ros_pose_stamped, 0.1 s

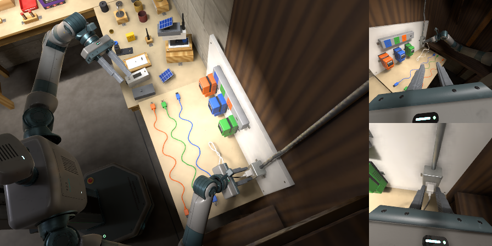R 804 -244 160, 78 0 -63, 0 -100 0, 35. L 467 266 398, 38 -80 -47, -75 -56 35, 39. Base. Camera 523 -335 1278, 10 34 -93, 93 -37 -3
right_pose: {position: {x: 0.8044, y: -0.2439, z: 0.1603}, orientation: {x: 0.903, y: 0.000, z: 0.430, w: 0.000}}
right_gripper: {position: 0.0348}
left_pose: {position: {x: 0.4673, y: 0.2657, z: 0.3981}, orientation: {x: 0.802, y: -0.302, z: 0.372, w: 0.357}}
left_gripper: {position: 0.0387}
base: {forward: 0.0000, left: 0.0000, turn_left: 0.000}

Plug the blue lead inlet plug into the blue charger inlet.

right_pose: {position: {x: 0.7787, y: -0.2443, z: 0.1736}, orientation: {x: 0.903, y: 0.002, z: 0.429, w: 0.000}}
left_pose: {position: {x: 0.4669, y: 0.2656, z: 0.3984}, orientation: {x: 0.802, y: -0.302, z: 0.372, w: 0.357}}
base: {forward: 0.0002, left: 0.0000, turn_left: 0.000}
